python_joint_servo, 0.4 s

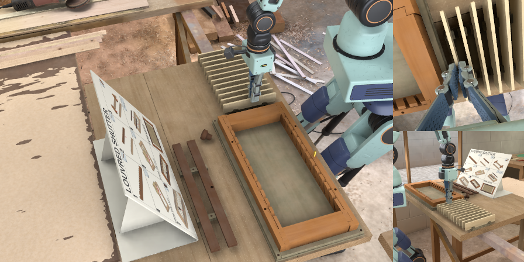R joints -9 22 1 139 -1 19 -4, 340 51 53, 0 0 -100, 25 -97 0, 4. Torso joints 338. Camera 548 1135 1056, -2 -69 -73, -100 5 -2
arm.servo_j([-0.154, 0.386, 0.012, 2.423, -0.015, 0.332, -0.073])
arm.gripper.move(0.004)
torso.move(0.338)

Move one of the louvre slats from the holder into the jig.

arm.servo_j([-0.112, 0.266, 0.054, 2.410, 0.043, 0.469, -0.126])
arm.gripper.move(0.000)
